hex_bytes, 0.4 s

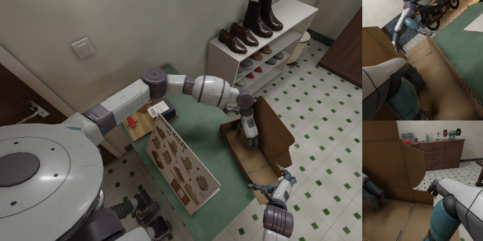R 347 886 175, -19 82 55, 94 0 33, 119, tips 22 -33 140, 30 150 138, 6 152 139. L 288 913 404, 0 100 0, -42 0 91, 69, tips 22 -14 153, 30 -103 154, 6 -103 154. Base. Camera 1735, -6 86 51, 100 7 0

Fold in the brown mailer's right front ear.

8008008008008008000008008008008008008008008008008057F880380080080075C7F680180C7F780A80C7FA80D811800800800
